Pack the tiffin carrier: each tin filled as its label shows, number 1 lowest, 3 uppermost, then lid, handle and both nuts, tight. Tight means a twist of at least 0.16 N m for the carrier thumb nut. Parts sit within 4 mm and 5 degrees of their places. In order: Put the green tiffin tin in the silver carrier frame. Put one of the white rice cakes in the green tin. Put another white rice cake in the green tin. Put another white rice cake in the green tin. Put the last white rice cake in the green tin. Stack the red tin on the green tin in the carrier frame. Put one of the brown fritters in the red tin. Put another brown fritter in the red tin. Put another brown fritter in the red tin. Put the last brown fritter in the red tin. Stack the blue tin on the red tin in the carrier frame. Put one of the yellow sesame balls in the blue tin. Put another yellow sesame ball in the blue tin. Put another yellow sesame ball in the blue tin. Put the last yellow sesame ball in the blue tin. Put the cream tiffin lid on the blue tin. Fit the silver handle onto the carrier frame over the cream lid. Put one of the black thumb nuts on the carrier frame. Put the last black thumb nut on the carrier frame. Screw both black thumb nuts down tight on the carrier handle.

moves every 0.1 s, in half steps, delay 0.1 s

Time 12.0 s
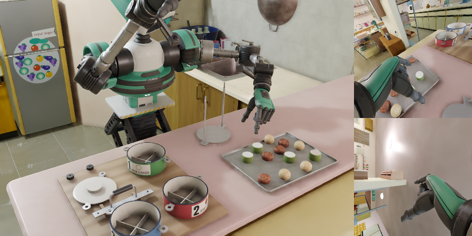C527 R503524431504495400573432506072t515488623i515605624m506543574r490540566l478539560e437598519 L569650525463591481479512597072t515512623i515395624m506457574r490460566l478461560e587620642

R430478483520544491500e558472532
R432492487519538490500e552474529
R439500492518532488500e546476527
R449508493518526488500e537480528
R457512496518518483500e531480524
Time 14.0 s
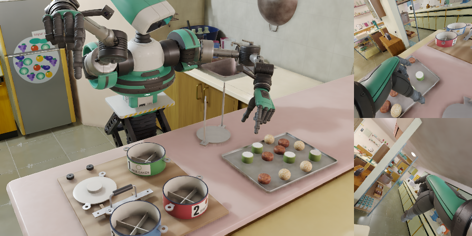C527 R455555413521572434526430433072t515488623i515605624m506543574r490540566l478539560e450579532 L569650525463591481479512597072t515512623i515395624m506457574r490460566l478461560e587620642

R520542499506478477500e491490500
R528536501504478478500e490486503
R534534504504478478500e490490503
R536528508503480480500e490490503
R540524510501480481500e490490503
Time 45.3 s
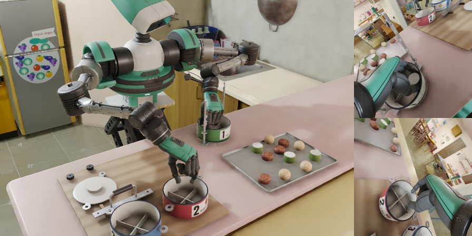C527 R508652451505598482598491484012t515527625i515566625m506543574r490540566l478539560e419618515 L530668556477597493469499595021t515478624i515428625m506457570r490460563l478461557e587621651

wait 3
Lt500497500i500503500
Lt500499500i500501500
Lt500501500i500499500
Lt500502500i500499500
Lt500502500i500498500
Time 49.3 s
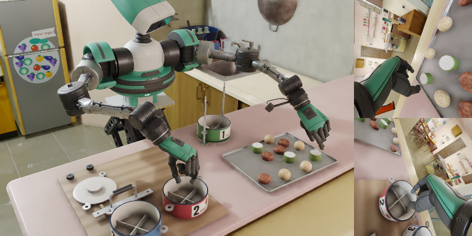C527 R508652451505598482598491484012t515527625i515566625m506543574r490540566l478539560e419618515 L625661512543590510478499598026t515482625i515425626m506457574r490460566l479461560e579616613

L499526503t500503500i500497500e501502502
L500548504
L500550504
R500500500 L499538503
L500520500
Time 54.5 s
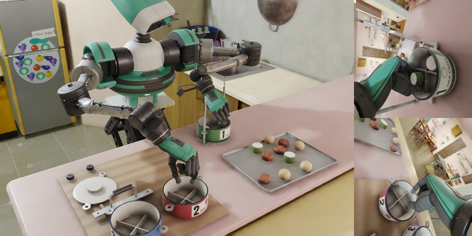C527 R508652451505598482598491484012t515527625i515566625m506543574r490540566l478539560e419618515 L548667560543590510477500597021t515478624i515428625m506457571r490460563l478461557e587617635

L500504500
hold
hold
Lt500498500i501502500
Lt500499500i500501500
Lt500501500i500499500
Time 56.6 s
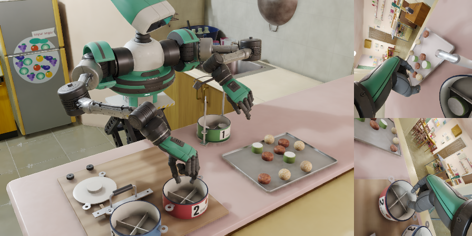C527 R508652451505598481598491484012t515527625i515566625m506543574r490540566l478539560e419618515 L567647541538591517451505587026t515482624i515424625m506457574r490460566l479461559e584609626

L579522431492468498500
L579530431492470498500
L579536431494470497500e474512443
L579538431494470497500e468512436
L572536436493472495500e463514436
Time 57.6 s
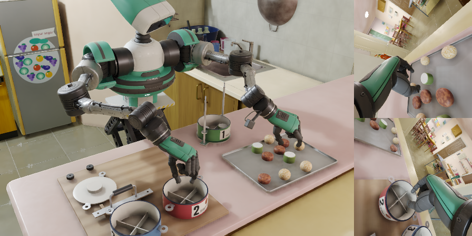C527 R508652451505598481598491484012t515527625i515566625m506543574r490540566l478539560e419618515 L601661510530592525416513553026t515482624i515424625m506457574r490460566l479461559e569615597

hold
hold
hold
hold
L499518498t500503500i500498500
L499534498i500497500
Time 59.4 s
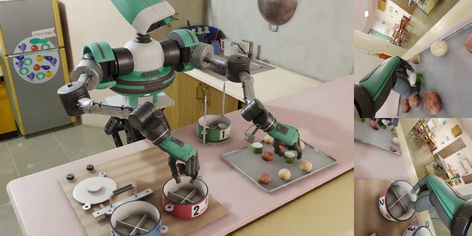C527 R508652451505598482598491484012t515527625i515566625m506543574r490540566l478539560e419618515 L602672509531592525416514553027t515482625i515424626m506457574r490460566l479461559e567621596

Lt500495500i500506500
Lt500499500i500502500
Lt500498499i500503499m500500499r500500499l500500499
L496484502500498500500m500500498r500500498
L490454507500496500500t501495499i501505499l500500498
L475430516500488500500m500500498r500499498e505464504
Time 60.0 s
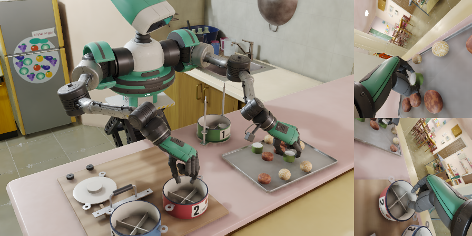C527 R508653451505598482598491484012t515527625i515566625m506543574r490540566l478539560e419618515 L601670509531592525416514552022t515479624i515427625m506457573r490460564l479461558e567620596

L455422531500478500500e503460501
L440422541500472500500t500496500m500500498e501464502
L435428548500468500500e500470504
L433436557500468500500e501474502
L430446565500470500500e504452512
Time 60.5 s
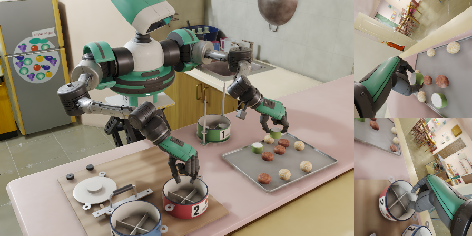C527 R508652451506598482598491484012t515527625i515566625m506543574r490540566l478539560e419618515 L588650519525592530406515532021t515479625i515428625m506457570r490459563l479461557e568611597

L431460574503472501500e500414516
Re500502500 L434468581503472501500e491386525
L434480585503472501500e483392527
L432484584501470502500e477408524
L428496582501470502500e474426519
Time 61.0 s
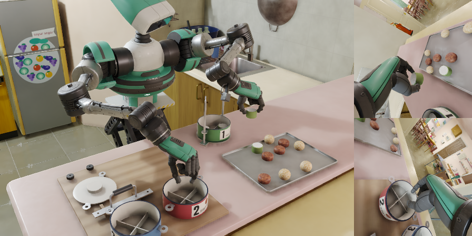C527 R508652451505598482598491484012t515527625i515566625m506543574r490540566l478539560e419618515 L569642540517592535401515508021t515478625i515428625m506457570r490459563l479461557e568589603

L424508577503472501500e470440512
L421520572503472501500e462448502
L420532563501470502500e453452493
L426540556501472502500e449458486
L432544548501476502500e462482480
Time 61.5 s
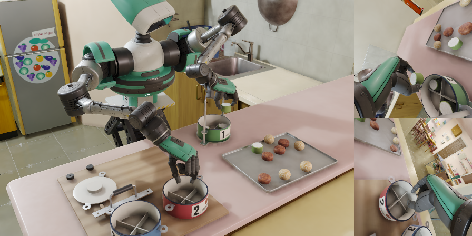C527 R508652451505598482598491484012t515527625i515566625m506543574r490540566l478539560e419618515 L548646559507592538403514482021t515478625i515428625m506457570r490459563l479461557e559573605

L445538537501480502500e478500480
L460528524501486502500
L477516512
hold
L497500504500498500500
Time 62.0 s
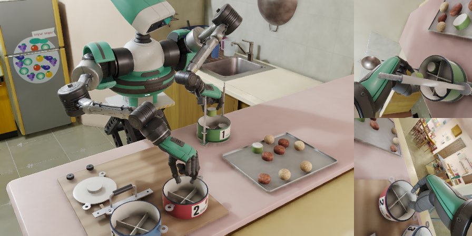C527 R508652451505598482598491484012t515527625i515566625m506543574r490540566l478539560e419618515 L537654566501592539405514471021t515478625i515428625m506457570r490459563l479461557e553571601

hold
L500500500
hold
hold
hold
L500524500
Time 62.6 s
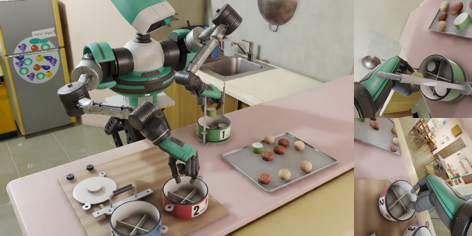C527 R508652451505598482598491484012t515527625i515566625m506543574r490540566l478539560e419618515 L537654566501592539406514470021t515478625i515428625m506457570r490459563l479461557e553571601

L500548500
L498560501
L498558501
L498546501
L501532502
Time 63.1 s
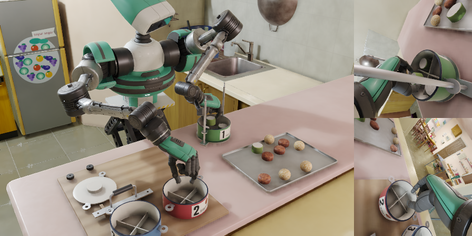C527 R508653451505598482598491484012t515527625i515566625m506543574r490540566l478539560e419618515 L537667567501592540406514470021t515478625i515428625m506457570r490459563l479461557e553578595

L501516502
hold
L498502501
hold
hold
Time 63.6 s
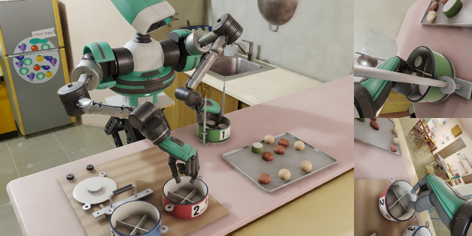C527 R508652451505598481598491484012t515527625i515566625m506543574r490540566l478539560e419618515 L537670567501592539406514470020t514477624i515428625m506457570r490459563l479461557e553579595

Lt502498500i500503500
Lt501499500i500501500
Lt500501500i500499500
Lt500502500i500499500
Lt500503500i500498500
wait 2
Lt500502500
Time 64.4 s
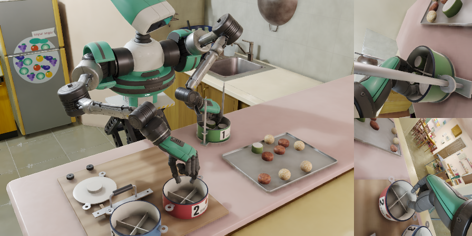C527 R508652451505598482598491484012t515527625i515566625m506543574r490540566l478539560e419618515 L537670567501592539406514470023t513479624i515425625m506457570r490459563l479461557e553580595

L500494500
L500470500t501502500i500501500
L502442499t501502500m500500501r500500501l500500501
L514426488493500499500m500500503r500500502e502460533
L530424475485504497500t501501500i500499500l500500502e504456541
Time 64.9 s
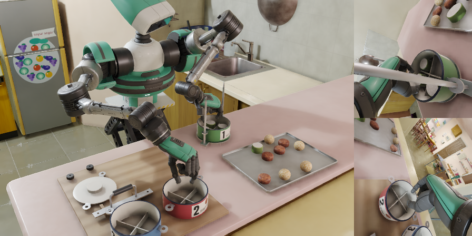C527 R508652451505598482598491484012t515527625i515566625m506543574r490540566l478539560e419618515 L537662566501592539406514470025t514481624i515426625m506457570r490459563l479461558e553577597

L546434459477506494500i500499500m500500503r500500502
L560448447469508494500r500501501
L567468439467508493500
L568488436467508493500
L565510435467508493500e515506510
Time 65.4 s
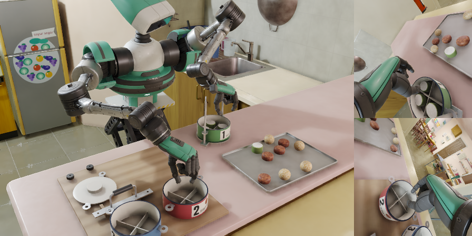C527 R508652451505598482598491484012t515527625i515566625m506543574r490540566l478539560e419618515 L552649552507599514405511472026t514482624i515425625m506457574r490460566l478461559e557569608

L564526434467508493500e524524503
L564536434467508493500e546552500
L563542436468508495500e558572503
L560542443469508496500e553572506
L552538454473506496500r500500501e541566505
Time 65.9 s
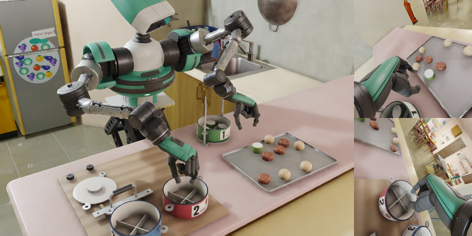C527 R508652451506598481598491484012t515527625i515566625m506543574r490540566l478539560e419618515 L569656533512598485403508476026t515482624i515425625m506457574r490460566l478461559e566579609

L537528467479504495500e525544505
L522520477485504497500
L509510488
hold
hold
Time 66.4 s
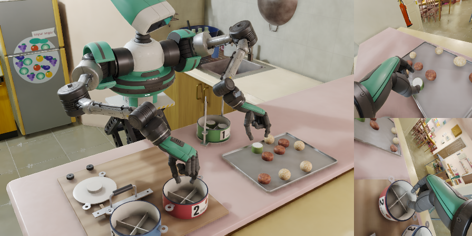C527 R508652451505598482598491484012t515527625i515566625m506543574r490540566l478539560e419618515 L577662526513595471403507478026t515482624i515425625m506457574r490460566l478461559e572589610

hold
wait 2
L498524501t501503500i500497500e509528495
L497546499e512542493
L500550500t500503500e505534488
L500538500e501516493
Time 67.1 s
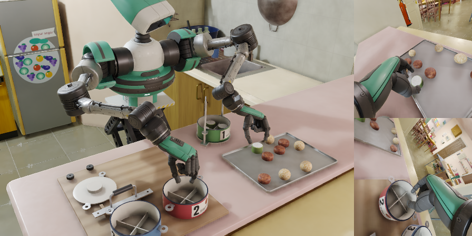C527 R508652451505598481598491484012t515527625i515566625m506543574r490540566l478539560e419618515 L577668526513595471403507478029t515484624i515422625m506457574r490460566l478461559e574595608

L498518501
hold
L498500501
hold
hold
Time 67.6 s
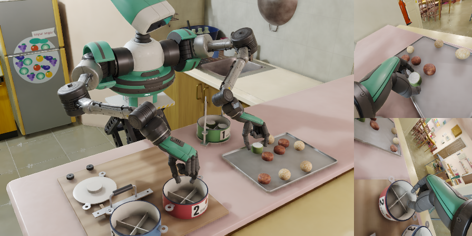C527 R508652451505598482598491484012t515527625i515566625m506543574r490540566l478539560e419618515 L576672526513595471403507478031t515485624i515422625m506457574r490460566l478461559e573596607

hold
Lt500494500i500505500
hold
Li500505500
Lt500496500i500505500
Lt500496500i500505500
Lt500499500i500502500r500500499
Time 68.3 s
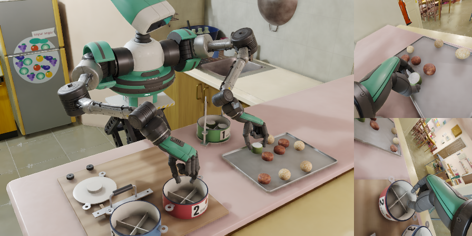C527 R508652451505598482598491484012t515527625i515566625m506543574r490540566l478539560e419618515 L576672526513595471403507478023t515480624i515427626m506457574r490460566l478461559e573596607

L496482502t500498499i500502499m500500499r500499498l501500499
L493454504m500500498l501500498
L481432510t500496499i500504499r500500498
L462420523m500500498r500500498
L443426533l500500499e492460515
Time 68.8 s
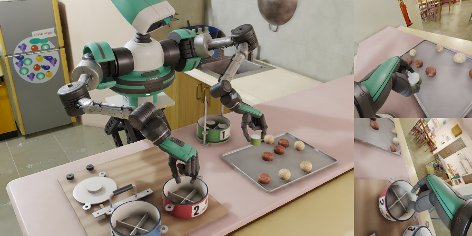C527 R508652451505598482598491484012t515527625i515566625m506543574r490540566l478539560e419618515 L572659528513595471403507478022t515479624i515428625m506457572r490460564l479461557e574591611

L426444544m500499498e490464510
L417466553e490472507
L415480557e489478501
L418496558e487484493
L424510552500500500500
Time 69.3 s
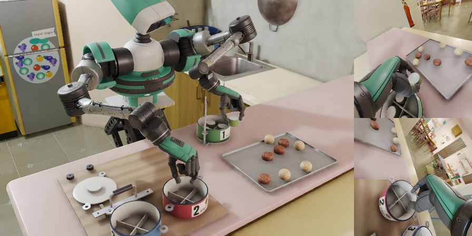C527 R508652451505598482598491484012t515527625i515566625m506543574r490540566l478539560e419618515 L551650542513595471403507478022t515479624i515428625m506456570r490460563l479461557e571583613

L439518542
L457520530
L475516518
L490508507
hold
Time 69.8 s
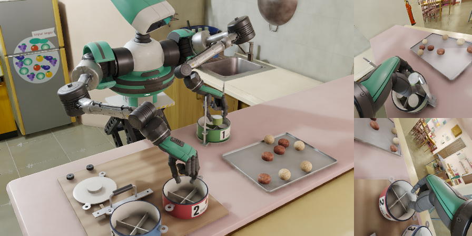C527 R508652451505598482598491484012t515527625i515566625m506543574r490540566l478539560e419618515 L541654549514595471403507478022t515479624i515428625m506456570r490460563l479461557e569584609

hold
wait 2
L500522496500496500500
L501546493500494500500
L499556494
L500552496
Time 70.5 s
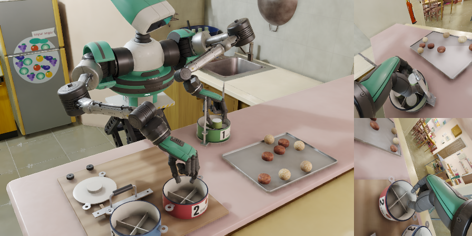C527 R508652451505598481598491484012t515527625i515566625m506543574r490540566l478539560e419618515 L541659549514595472403507476022t515479624i515428625m506456570r490460563l479461557e569586606

L500542500
L500530500e507530492
L500516500e506530494
Re499496498
hold
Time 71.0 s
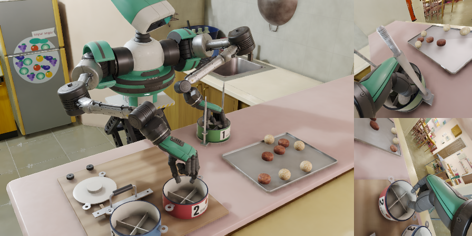C527 R508652451506598481598491484012t515527625i515566625m506543574r490540566l478539560e419618515 L541669548514595472403507475022t515479624i515428625m506456570r490460563l479461557e570594603

hold
hold
hold
Rt500498500i500503500 Lt500498500i500502500
Rt500497500 Lt500499500i500501500
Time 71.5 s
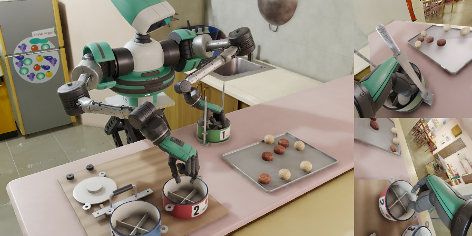C527 R508652451505598482598491484013t515527625i515566625m506543574r490540566l478539560e419618515 L541669548514595472403507475022t515479624i515428625m506456570r490460563l479461557e570594603

Lt500501500i500499500
Lt500501500i500499500
Lt500502500i500498500
Lt500502500i500498500
hold
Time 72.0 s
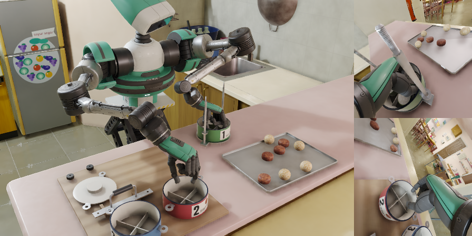C527 R508652451505598482598491484017t515524625i515569625m506543574r490540566l478539560e419618515 L541669548514595472403507475024t515480624i515426625m506456570r490460563l479461557e570594603

Lt500502500
R500504500 L498496501t500502500
R500526500500498500500 L499470503t500502500
R499550503 L504444498
R499560503 L517434486500508500500i500499500m500500502r500500501l500500501
R500560500 L538438473500518500500m500500503r500500502l500500502
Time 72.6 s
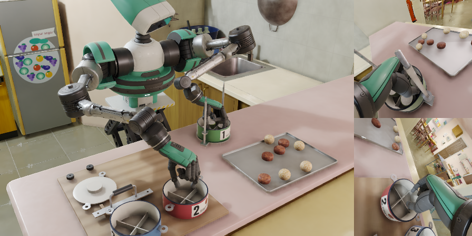C527 R508660451506598482598492484017t515524625i515569625m506543574r490540566l478539560e418622515 L542661547514595471403507476027t515483624i515425625m506456570r490460563l479461557e571590607

R500552500 L555454459500526500500m500500503e521480548
R501538502 L568474450500530500500m500500502r500500502l500500502e521486548
R501520502 L572488443500534500500m500500502
L573500441500536500500
L573510441500534500500
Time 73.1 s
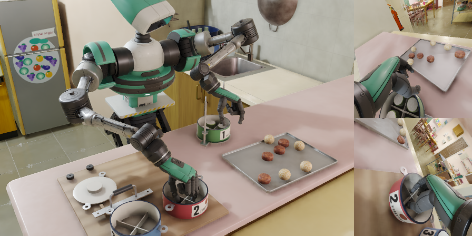C527 R508670451506598482598491484017t514524625i515569625m506543574r490540566l478539560e418625516 L557653534505595469400507503028t515483624i515424625m506456574r490460566l479461559e577589619

L573520441500534500500
L571526442500534500500e514524513
L570526444499534498500e509518509
L564526450497532499500e507518505
L552526458498526501500
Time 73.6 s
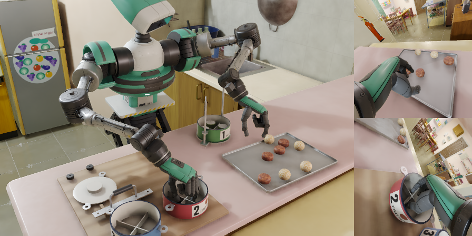C527 R508670451506598482598492484017t515524625i515569625m506543574r490540566l478539560e418625516 L574657520497595469405507531028t515483624i515424625m506456574r490460566l479461559e580593621

L539520470500518500500
Rt501500500 L524512481499512498500
L510506490497506499500
hold
hold
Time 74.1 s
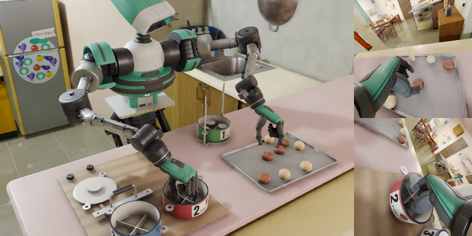C527 R508670451506598482598492484017t515525625i515569625m506543574r490540566l478539560e418625515 L584662513492595469411507545028t515483624i515424625m506456574r490460566l479461559e581597621

R500500500 L500500500500500500500
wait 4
L498500501
Rt500499500
L498500501
hold
hold
Rt500501500i504493500
Ri504488497
Rt501511500i504488497
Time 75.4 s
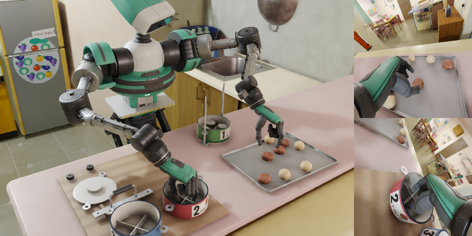C527 R508670451506598482598492484016t515524625i516568625m506543574r490540566l478539560e418625515 L583662513492595469411507545028t515483624i515424625m506456574r490460566l479461559e581597621

Rt500512500i502488496
Ri501489495
Ri501489495
Ri500489495
Ri500489494
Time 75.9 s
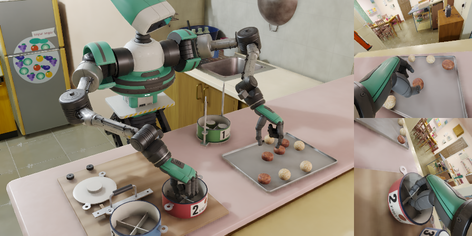C527 R508670451505598482598492484000t514533625i521554621m506543574r490540566l478539560e418625515 L583662513492595469411507545028t515483624i515424625m506456574r490460566l479461559e581597621

Ri499489494
Rt502505499
Rt502506499
hold
R500496500
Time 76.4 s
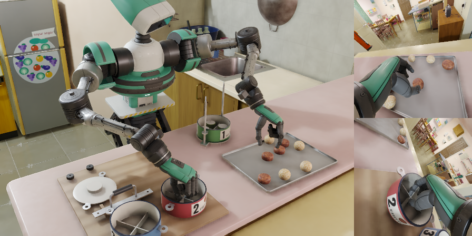C527 R508670451505598482598492484000t514531626i522550620m506543574r490540566l478539560e418625515 L583662513492595469411507545028t515483624i515424625m506456574r490460566l479461559e581597621

R500474500
R500450500
R500446500e499474498
R498458501
R498476501
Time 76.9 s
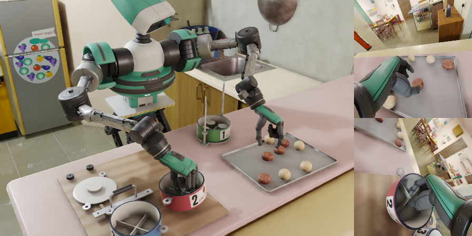C527 R508662451506598482598492484001t514531626i522549619m506543574r490540566l478539560e418621515 L583662513492595469411507545028t515483624i515424625m506456574r490460566l479461559e581597621

hold
hold
hold
hold
R502488533 L522498502
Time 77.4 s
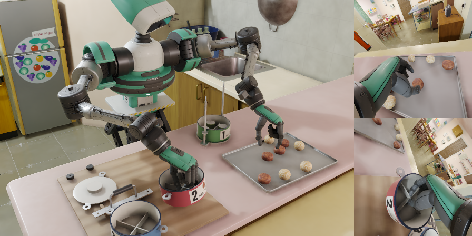C527 R508660451506598482598491484001t514531626i522549619m506543574r490540566l478539560e418621515 L583662513492595469411507545028t515483624i515424625m506456574r490460566l479461559e581597621

R502478567501500502500 L542498502
R503470589 L549500503
R502466601502500504500 L545500503
R502464606e462478505 L534500504
R504464605502500504500e471476504 L522498502
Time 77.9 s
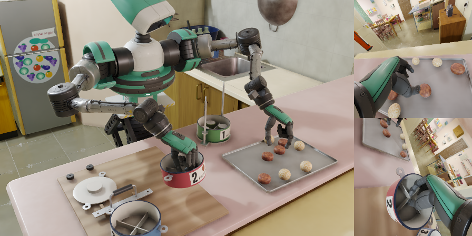C527 R509655468504598482599493484001t514530626i522549619m506543574r490540566l478539560e409619516 L593662513492595469411507545028t515483624i515424625m506456574r490460566l479461559e582599623

R502466606502500504500e481480503 L510498502500500500500
R502468606503500505500e488484502 L503498501
R501468604e494482501
R502468606502500504500e494482501
R502468606e504482500
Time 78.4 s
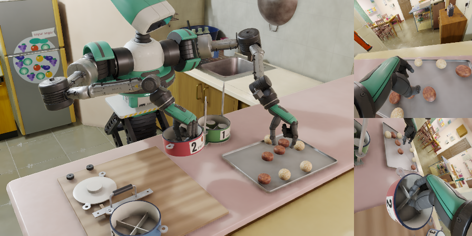C527 R510646499501598483599496484001t514530626i522549619m506543574r490540566l478539560e402613517 L596662513492595469411507545028t515483624i515424625m506456574r490460566l479461559e582599623

R500468606502498504500e511480499
R499472607e517480498
R499472605502500504500e523478497
R499476605e529480496
R500474606501500502500e537474496
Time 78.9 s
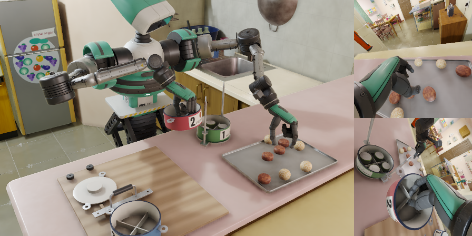C527 R510639525499599484599498484001t514530626i522549619m506543574r490540566l478539560e405609516 L596662513492595469411507545028t515483624i515424625m506456574r490460566l479461559e582599623

R499476607502500504500e544468497
R499474607
R502476606502500504500
R514476602
R542476582501500506500
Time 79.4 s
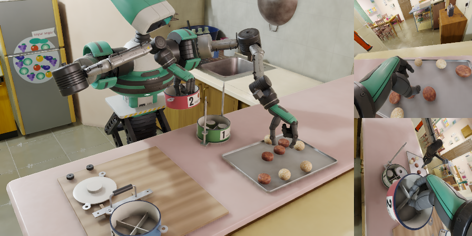C527 R510633554497599484599500484001t514530626i522549619m506543574r490540566l478539560e419600516 L596662513492595469411507545028t515483624i515424625m506456574r490460566l479461559e582599623

R571480557502500508500
R593488516503498505500
R598494479502498504500e566494521
R586498458502500504500e550502516
R572500457501500502500e539504513
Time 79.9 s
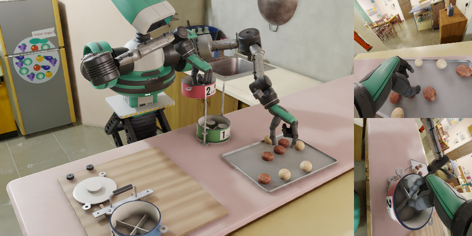C527 R529629565492599486599506485001t514530626i522549619m506543574r490540566l478539560e443594521 L596662513492595469411507545028t515483624i515424625m506456574r490460566l479461559e582599623

R554502464e525504509
R535498477500500500500
R516498487
R504498495
hold
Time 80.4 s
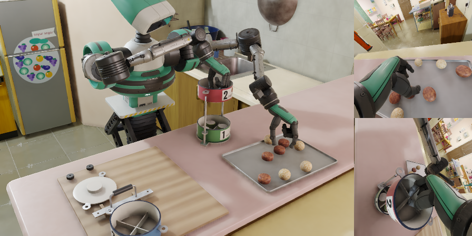C527 R541630557490599487598508485001t514530626i522549619m506543574r490540566l478539560e450595524 L596662513492595469411507545028t515483624i515424625m506456574r490460566l479461559e582599623

hold
hold
hold
hold
R500504500501498502500
R500510500504498503500
